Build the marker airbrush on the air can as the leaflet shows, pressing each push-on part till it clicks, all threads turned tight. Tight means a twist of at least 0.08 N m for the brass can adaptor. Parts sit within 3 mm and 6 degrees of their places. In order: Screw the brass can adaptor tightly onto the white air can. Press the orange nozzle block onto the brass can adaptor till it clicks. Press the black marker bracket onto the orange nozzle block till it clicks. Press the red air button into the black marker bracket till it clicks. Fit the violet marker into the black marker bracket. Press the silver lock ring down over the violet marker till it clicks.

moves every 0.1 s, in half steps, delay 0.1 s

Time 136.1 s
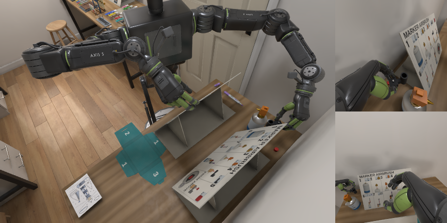C552 R506608346563577514522499402040t515519624i524574625m506574625r490540566l479539560e394576364 L601664355450587495492501600019t515470624i524436625m507435625r490459557l478460552e609609453

L471418515499532502500r500499499
L479438515501534503500
L485458512501536503500
Re500500500 L490468512501536503500e492490461
L489474517501536503500t500490497i499506498r499499499e492490464
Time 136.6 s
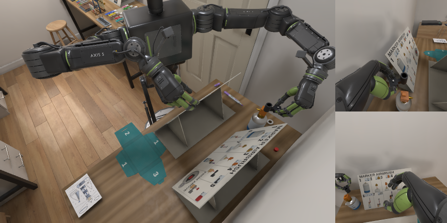C552 R506608346563577514522499402040t515519624i524574625m506574625r490540566l479539560e394576364 L594645359450586510520501598019t515470624i524436625m507435625r490458556l478459551e609606450

L487476520501536503500t500492498i499505499m499504498e491492470
L481482526500532500500
L477492528499526497500
L480512523499518497500
L486532517499512497500
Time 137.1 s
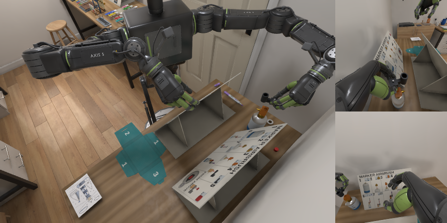C552 R506608346563577514522499402040t515519624i524574625m506574625r490540566l479539560e394576364 L591641365455586525549501587020t515470624i523436626m506435625r489457556l478459551e607604445

L492538509500506500500
L496530502
L497516501
hold
hold
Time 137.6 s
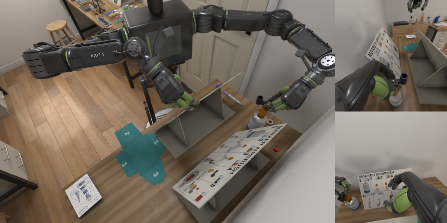C552 R506608346562577514522500402040t515519624i524574625m506574625r490540566l479539560e394576364 L589649367457586527554501584020t515470624i523436626m506435625r489457556l478459551e607607445

hold
L499500502501500503500
L501504503502500508500
L499506502502502508500
L499504502502502508500
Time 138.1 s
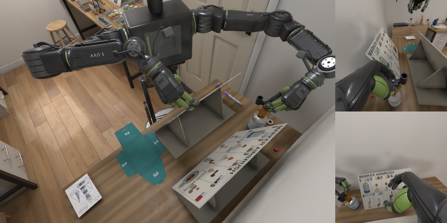C552 R506608346563577514522499402040t515519624i524574625m506574625r490540566l479539560e394576364 L590650367454584528554502584020t515470624i523436626m506435625r489457556l478459551e607607445

L499502502502500508500
L498502503501500506500
hold
hold
hold
L497500501500502500500
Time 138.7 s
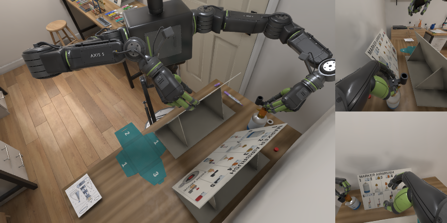C552 R506608346563577514522499402040t515519624i524574625m506574625r490540566l479539560e394576364 L589651367450582529555504584020t515470624i523436626m506435625r489457556l478459551e607609443

L497504501499504502500
L497504501
L497504501
hold
hold
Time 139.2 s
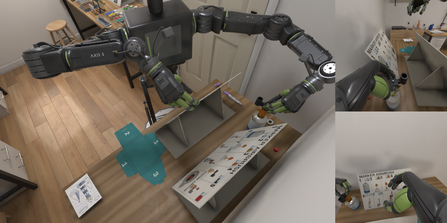C552 R506608346563577514522499402040t515519624i524574625m506574625r490540566l479539560e394576364 L589653367450581530556505583020t515470624i523436626m506435625r489457556l478459551e607610442

hold
L496504502499500497500
L496508502501500496500t500494499i500504499m500503500
L496506502499500497500t500498500i500501500m500501500
Lt500501500i500499500m500499500
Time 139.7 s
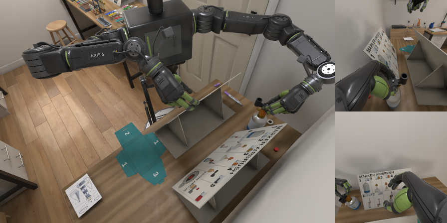C552 R506608346563577514522499402040t515519624i524574625m506574625r490540566l479539560e394576364 L589654367451582530556503583020t515471624i524436626m506435625r489457556l478459551e607610442

Lt500503500i500497500m500497500
Lt500504500i500495500m500495500
hold
Lt500503500i500496500m500498500r500501502l500501502
Li500498500r500502506l500501503
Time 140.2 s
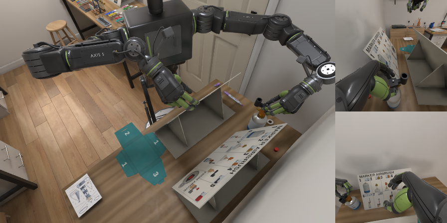C552 R506608346563577514522499402040t515519624i524574625m506574625r490540566l479539560e394576364 L589654367451582529556504583030t515475624i524431626m506430625r489457556l478459551e607610442

Lr500500505l501503504
Lr500501503l501501505
Lr500500502
L497494501r500500502l500500503
L497492501r500500502
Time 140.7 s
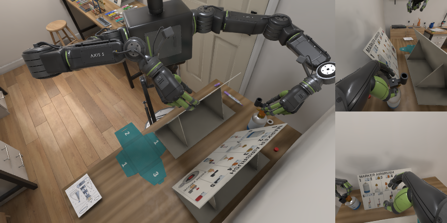C552 R506608346563577514522499402040t515519624i524574625m506574625r490540566l479539560e394576364 L589654367451582529556504583032t515476624i524429626m506430625r490459562l478461557e607610442

L496486502496500495500r500500502l500500502
L496480502495500490500r500500502l501500501
L495482504492498483500l501500501
L492490505486498477500
L492494505483500475500r500501501
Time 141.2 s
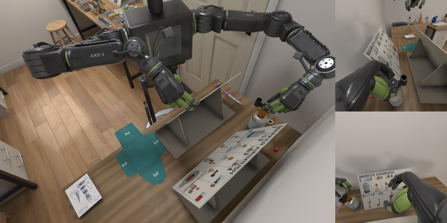C552 R506608346563577514522500402040t515519624i524574625m506574625r490540566l479539560e394576364 L589651367462589523556502583032t515476624i524429626m506430625r490459565l479461560e608607448

L492494505482500472500
L492494505482500472500e506484530
L492494505484500473500
L492494505485500476500
L492496505487500480500
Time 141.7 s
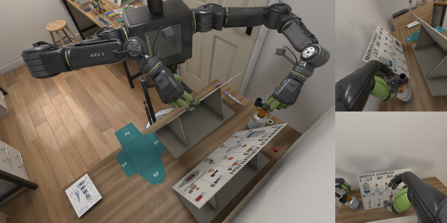C552 R506608346563577514522500402040t515519624i524574625m506574625r490540566l479539560e394576364 L589651368486599509557501582032t515476624i524429626m506430625r490460566l479461560e609604456

L493496503490498482500
L494496501491498485500t500495500i500506500m500504500
L496496502492500487500
L496498502494500491500t500495500i500507500m500504500
L496498502496500495500t500496500i500507499m500505500
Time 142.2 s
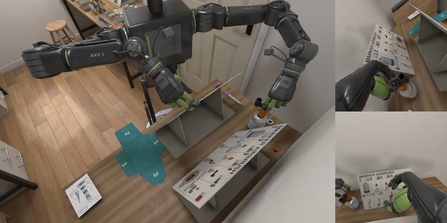C552 R506608346563577514522500402040t515519624i524574625m506574625r490540566l479539560e394576364 L588650368499600501556500583023t515472624i524435626m506434625r490460566l479461560e610604460

L496498502t500496500i500506499
Lt500496500i500506500m500505500
L497500501t500496500i500504500m500505500
Lt500496500i500504500m500505500
Lt500495500i500505500m500505500
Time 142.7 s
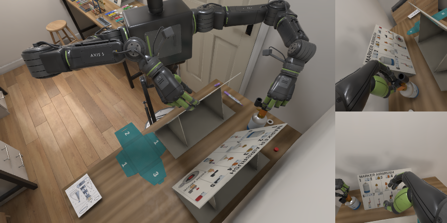C552 R506608346563577514522499402040t515519624i524574625m506574625r490540566l479539560e394576364 L588651367500600500556500583010t515466624i524443625m506441625r490460566l479461560e610604461

L498498503t500495500i500505500m500505500
L498500503t500495500i500505500m500505500
L496508502t500501500m500505500
L497516501t500496498i499502499m500501499
L499524502503500499500t501491497i499503498m500501498r500500498l500500498
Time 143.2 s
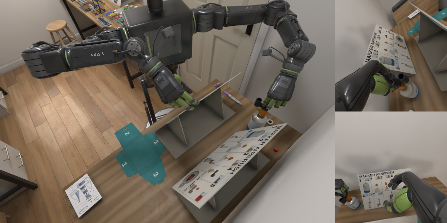C552 R506608346563577514522499402040t515519624i524574625m506574625r490540566l479539560e394576364 L588651367500600499556501583001t515464625i524449626m506448625r490460566l479461560e610604461

L499532504r500500497
L501536503l501500497
L501540503r500499497
hold
Lt502486496i499502500m500501500r500499498l500499498
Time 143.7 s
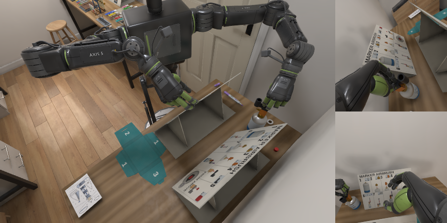C552 R505608346563577514522499402040t515519624i524574625m506574625r490540566l479539560e394576364 L588652367500600498555502583001t514466625i523450624m506449623r490459562l479461557e610604460

L502526504t502485496r500499497
L502514504t502484495i499503499m500502499l500499498
L502502504
L501492503t503483494i499505498m500502499r500499498l500499498
L498490503
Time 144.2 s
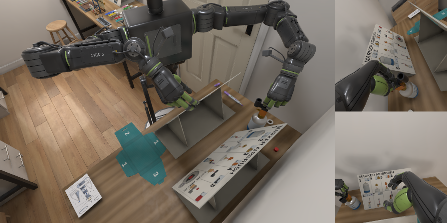C552 R506608346562577514522500402040t515519624i524574625m506574625r490540566l479539560e394576364 L588651367500600500556500583000t514461624i523451624m506450623r490458559l479460554e610604460

Lt501492497i500503499m500501500r500499498l500499498
Lt501499500i500501500m500498501r500500499l500500499
Lr500501501l501500501
Lr500501502l501501502
Lr500501502
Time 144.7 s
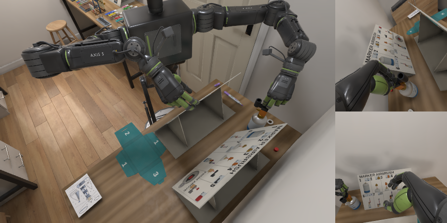C552 R506608346563577514522499402040t515519624i524574625m506574625r490540566l479539560e394576364 L588650368500600500556500583000t514457623i524450625m506449623r490458558l479459553e610604460

Lr500500502
L497486501t501499500i499501500m500499501l500500501
L497466501t501507501i501492501m500491502r500500502l500500502
L505458496498502499500t501517502i502485501m500483502r500500503
L519472486498504496500t501520501i501481500m500482501r499499504
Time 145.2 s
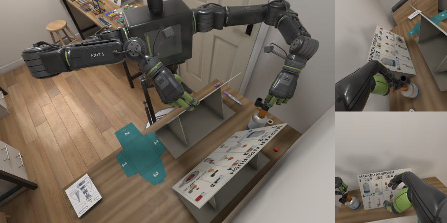C552 R506608346563577514522500402040t515519624i524574625m506574625r490540566l479539560e394576364 L588646367500600500556500583000t515460623i524446626m506444625r490459561l479460555e610603460

L530502476494506494500i500485499r500500503l500500502
L537544469493508493500t500508500i499492499m500494500r500500502e496506473
L538574467493510493500l500500502e495512471
L535584465494510491500r500501501
L531586467492510490500
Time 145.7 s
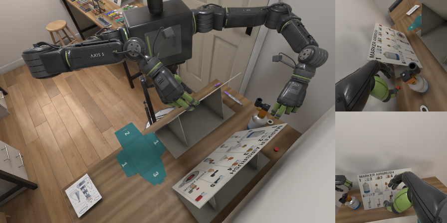C552 R506608346562577514522500402040t515519624i524574625m506574625r490540566l479539560e394577364 L599658358506600495563500578035t515478624i524428625m506428626r490459565l478460558e609606452

L525586466492512490500r500501501l500501501
L520586465490514489500
L514584464489516488500
L506570466485514486500l501500501
L490542472484512485500
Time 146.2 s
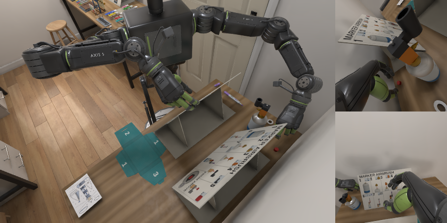C552 R506608346562577514522499402040t515519624i524574625m506574625r490540566l479539560e394576364 L605680349514598486572500570035t515479624i524428625m506428626r490460566l478461559e607614443

L484524477485512486500e494510487
L486524481488508490500e494512484
L494530484492504495500e491518485
L500530488
L502522494498500499500
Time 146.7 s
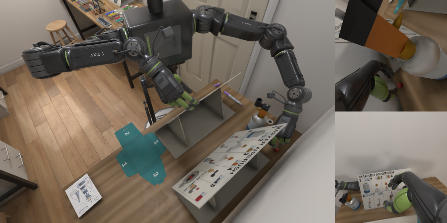C552 R506608346563577514522499402040t515519624i524574625m506574625r490540566l479539560e394576364 L603689343521594474577500564035t515479624i524428625m506428626r490460566l479461560e604619439

hold
L499498502
hold
hold
L501512496
